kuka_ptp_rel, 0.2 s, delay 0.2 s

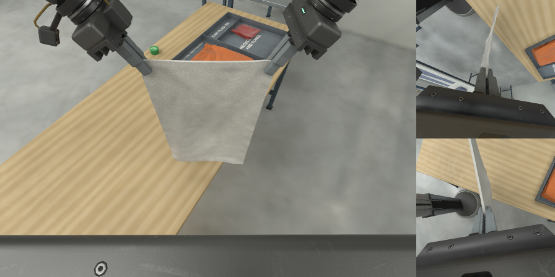R joints 133 35 -116 118 -45 32 -86, 461 -126 547, 0 43 -90, 100 0 0, 3. L joints 113 40 -87 117 -66 28 90, 461 128 547, 0 -49 -87, 100 0 0, 3. Torso joints 939. Base. Head 0 58. Camera 120 1 820, 53 0 -85, 0 -100 0

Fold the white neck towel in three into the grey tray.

R: PTP_REL {A1 0.02, A2 0.05, A3 -0.01, A4 0.04, A5 0.00, A6 0.00, A7 -0.01}
R: GRIP(0.0)
L: PTP_REL {A1 -0.06, A2 -0.13, A3 0.02, A4 0.04, A5 0.05, A6 -0.12, A7 0.14}
L: GRIP(0.0)
SET_base({forward 0.0, left 0.0, turn_left -7.20})
